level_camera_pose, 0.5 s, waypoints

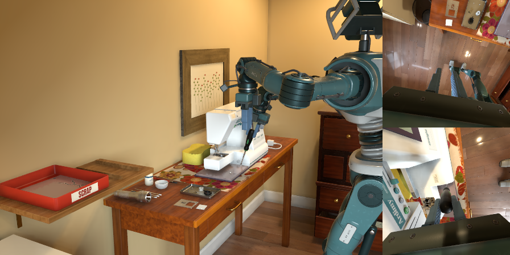R 285 432 1842, -25 95 18, 84 31 -45, 25. L 193 287 1350, 0 100 1, 49 0 87, 24. Base. Camera 1382, 0 21 98, 100 2 0
R571608711475595518584531455025 L548572587500600501549500587024 B500500500

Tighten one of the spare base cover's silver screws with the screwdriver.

R571608710475595518495517402000 L548572588499600500549500587025
